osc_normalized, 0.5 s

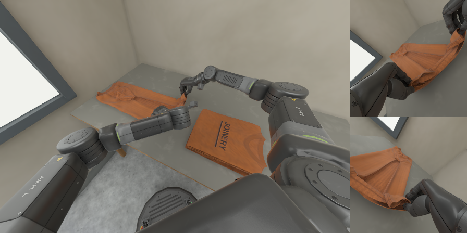R 610 -309 86, 14 13 -98, 74 64 19, 0, tips 15 36 125, 22 51 126, 3 50 126, -12 47 122, -28 49 109. L 455 -123 86, 19 3 -98, -92 -34 -19, 0, tips 15 -36 125, 20 -52 126, 4 -49 127, -13 -46 122, -28 -49 109. Base. Head -22 48. Camera 88 -33 572, 58 -25 -77, -37 -93 1

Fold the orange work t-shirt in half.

[0.105, 0.081, 0.248, -0.040, 0.037, -0.112, 1.00, 0.000, 0.000, 0.000, 0.000, 0.000, 0.000, 0.000, 0.000, 0.000, 0.000, 0.000, 0.000, 0.000, 0.000, 0.000, 0.100, 0.082, 0.244, -0.056, 0.041, -0.005, 0.99, 0.000, 0.000, 0.000, 0.000, 0.000, 0.000, 0.000, 0.000, 0.000, 0.000, 0.000, 0.000, 0.000, 0.000, 0.000, 0.000, 0.000, 0.000, 0.000, 0.000]
